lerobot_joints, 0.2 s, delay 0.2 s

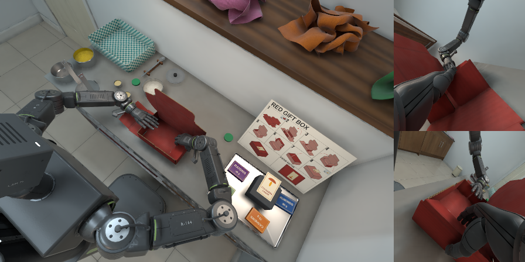R joints 66 48 -87 95 109 -53 -63, 462 -120 50, 0 5 -100, -11 99 5, 53, tips 13 7 104, 18 72 105, 3 73 105, -10 73 102, -23 74 91. L joints 36 48 -64 86 139 -52 -92, 432 108 14, -9 -58 -81, -13 81 -57, 22, tips 41 -89 62, 22 -118 84, 4 -129 85, -15 -122 82, -34 -103 71. Torso joints 685. Base. Camera 206 -308 967, 37 19 -91, 61 -79 8
{"right_j1.pos": 66.2, "right_j2.pos": 47.7, "right_j3.pos": -86.8, "right_j4.pos": 95.0, "right_j5.pos": 108.7, "right_j6.pos": -53.5, "right_j7.pos": -63.4, "right_grip.pos": 66, "right_thumb_x.pos": 12.6, "right_thumb_y.pos": 6.8, "right_thumb_z.pos": 104.4, "right_index_x.pos": 18.2, "right_index_y.pos": 72.1, "right_index_z.pos": 105.2, "right_middle_x.pos": 3.4, "right_middle_y.pos": 72.6, "right_middle_z.pos": 105.3, "right_ring_x.pos": -10.5, "right_ring_y.pos": 72.9, "right_ring_z.pos": 102.0, "right_little_x.pos": -23.1, "right_little_y.pos": 74.2, "right_little_z.pos": 91.4, "left_j1.pos": 36.0, "left_j2.pos": 48.4, "left_j3.pos": -64.1, "left_j4.pos": 85.5, "left_j5.pos": 139.1, "left_j6.pos": -51.7, "left_j7.pos": -92.1, "left_grip.pos": 27, "left_thumb_x.pos": 40.6, "left_thumb_y.pos": -88.9, "left_thumb_z.pos": 62.0, "left_index_x.pos": 22.5, "left_index_y.pos": -118.3, "left_index_z.pos": 84.3, "left_middle_x.pos": 3.6, "left_middle_y.pos": -128.6, "left_middle_z.pos": 85.4, "left_ring_x.pos": -14.5, "left_ring_y.pos": -121.8, "left_ring_z.pos": 82.0, "left_little_x.pos": -33.6, "left_little_y.pos": -103.2, "left_little_z.pos": 71.2, "t1.pos": 684.8, "forward.pos": 0.0, "left.pos": 0.0, "turn_left.pos": 0.0}

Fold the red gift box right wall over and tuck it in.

{"right_j1.pos": 65.6, "right_j2.pos": 46.4, "right_j3.pos": -86.8, "right_j4.pos": 92.8, "right_j5.pos": 108.6, "right_j6.pos": -53.4, "right_j7.pos": -64.3, "right_grip.pos": 59, "right_thumb_x.pos": 12.6, "right_thumb_y.pos": 11.8, "right_thumb_z.pos": 104.4, "right_index_x.pos": 17.3, "right_index_y.pos": 71.2, "right_index_z.pos": 105.2, "right_middle_x.pos": 3.4, "right_middle_y.pos": 72.6, "right_middle_z.pos": 105.3, "right_ring_x.pos": -10.5, "right_ring_y.pos": 67.9, "right_ring_z.pos": 102.0, "right_little_x.pos": -23.1, "right_little_y.pos": 68.2, "right_little_z.pos": 91.4, "left_j1.pos": 35.8, "left_j2.pos": 47.5, "left_j3.pos": -64.6, "left_j4.pos": 84.0, "left_j5.pos": 139.2, "left_j6.pos": -52.3, "left_j7.pos": -91.8, "left_grip.pos": 29, "left_thumb_x.pos": 41.6, "left_thumb_y.pos": -87.4, "left_thumb_z.pos": 63.8, "left_index_x.pos": 22.8, "left_index_y.pos": -120.1, "left_index_z.pos": 81.6, "left_middle_x.pos": 3.4, "left_middle_y.pos": -128.3, "left_middle_z.pos": 85.5, "left_ring_x.pos": -14.4, "left_ring_y.pos": -120.9, "left_ring_z.pos": 82.7, "left_little_x.pos": -35.2, "left_little_y.pos": -98.8, "left_little_z.pos": 75.9, "t1.pos": 684.0, "forward.pos": 0.0, "left.pos": -0.1, "turn_left.pos": 0.0}
